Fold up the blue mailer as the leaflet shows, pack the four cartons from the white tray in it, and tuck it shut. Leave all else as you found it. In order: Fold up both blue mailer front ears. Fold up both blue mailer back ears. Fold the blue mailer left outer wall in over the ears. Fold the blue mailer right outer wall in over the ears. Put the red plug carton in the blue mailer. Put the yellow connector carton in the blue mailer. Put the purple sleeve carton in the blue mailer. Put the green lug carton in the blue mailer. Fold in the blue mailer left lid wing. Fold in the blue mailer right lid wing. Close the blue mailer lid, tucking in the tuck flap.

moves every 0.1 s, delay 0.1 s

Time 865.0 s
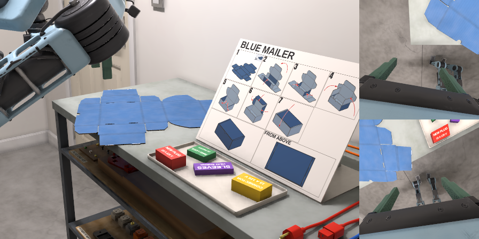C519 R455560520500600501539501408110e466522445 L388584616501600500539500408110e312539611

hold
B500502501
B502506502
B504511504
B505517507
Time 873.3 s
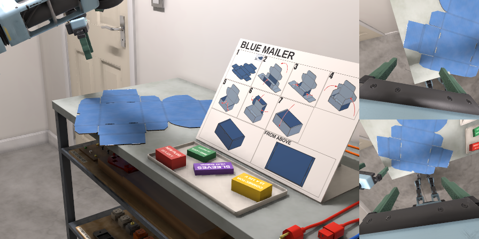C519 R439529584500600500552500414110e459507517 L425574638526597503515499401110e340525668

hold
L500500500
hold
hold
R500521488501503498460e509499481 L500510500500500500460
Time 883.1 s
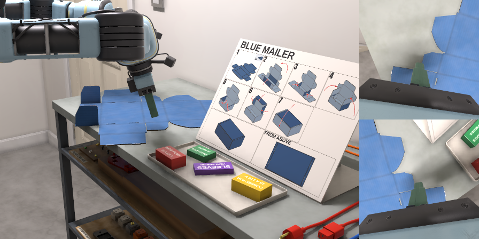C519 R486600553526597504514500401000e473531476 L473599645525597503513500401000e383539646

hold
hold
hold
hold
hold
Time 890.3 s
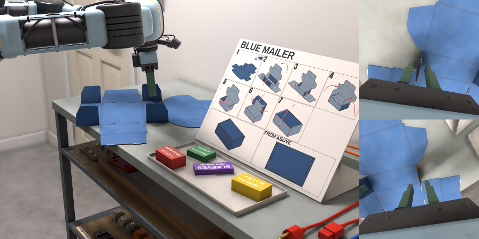C519 R482589574510600502514501401030e471528496 L479603626514599502514500401030e395541631

L501504500
L500503500
hold
hold
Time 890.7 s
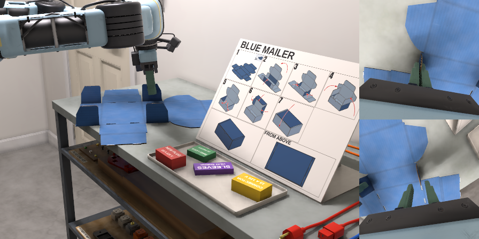C519 R481588574509600502514501401030e471528496 L480604626514599502513500401002e395541630

L498498500501500494500
L497496500502500487500
L495495500502500483500
L495496499502501483500
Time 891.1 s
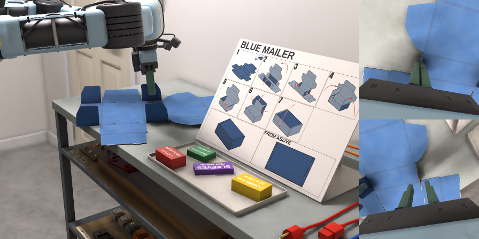C519 R481588574509600502514501401030e471528496 L479603626526597504514501401002e388540641

L495496499502501484500
R501502500 L495497499501501484500
R501511500 L495497499501500483500
R501520500 L495497499502500483500
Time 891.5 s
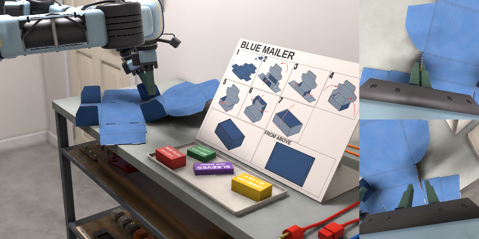C519 R482589574509600502514501401030e471529496 L476601626548587507513500401002e378540651

R502525500 L494498499502500484500e480504515
R503523501 L495498499502500485500e482506513
R502517501 L497499499501501490500
R501510500500500500470 L499501500
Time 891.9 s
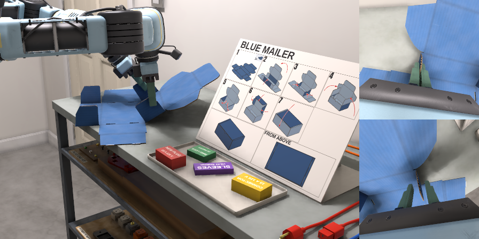C519 R482599574509600502514501401030e471534497 L474600625566575509513500401002e371542656

R501503500 L500501500500500499500
R500502499
hold
hold
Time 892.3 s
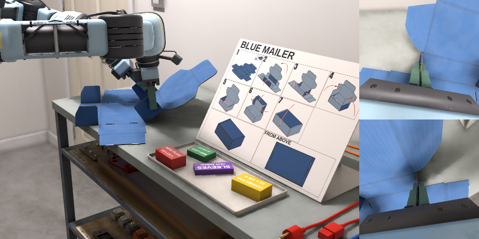C519 R483601574509600502513501401002e471535497 L474600625567574509513500401002e370542656

L501501500500500499530
hold
hold
hold
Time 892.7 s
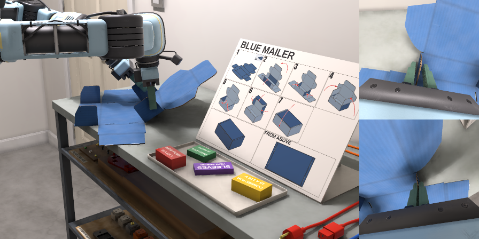C519 R482601574508600502514501401002e471535497 L474600625568573509513500401032e370543656

L497499500
L483494498501500496500
R500500500500500498500 L467488496501500492500
R498499500500500494500 L459490496501500491500
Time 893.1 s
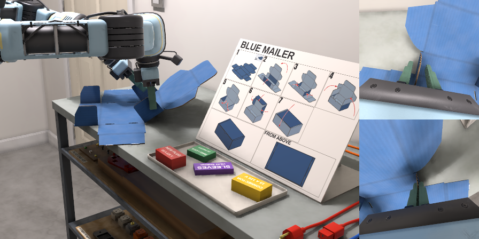C519 R482601574508600502514501401002e471535497 L469598624570570509513500401032e364544660

R497499500501500490500 L458494495501500490500e462510516
R496499500502500488500 L458500494501500489500e462514513
R496499499502500487500 L458504494501500490500e461517510
R496499499501500488500 L457507494501500491500e462518507
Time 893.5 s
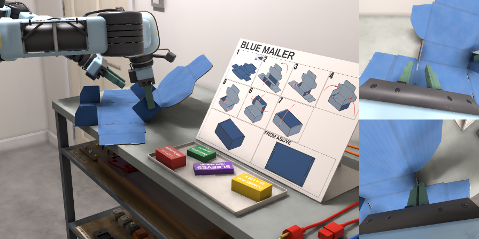C519 R481600574522598504513501401002e471532496 L450596622580559511513500401032e347550666

R496500499501500488500 L457507495501500493500e462515506
R495501499501500488500 L457508494501500496500e464511504
R495501499501500488500 L460505495500500497500e466507503
R495501499501500488500 L473503496e477503501
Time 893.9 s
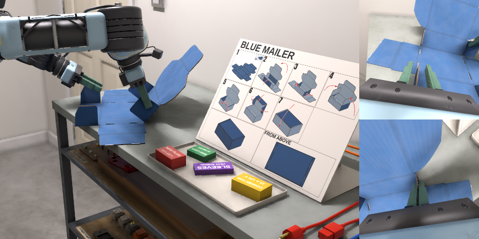C519 R479599573539592505513500401002e471530497 L432599619585551511513500401032e331554668

R496501500501500489500 L487503498500500500468
R498502500501499494500
L501502501
R500502500500500499500
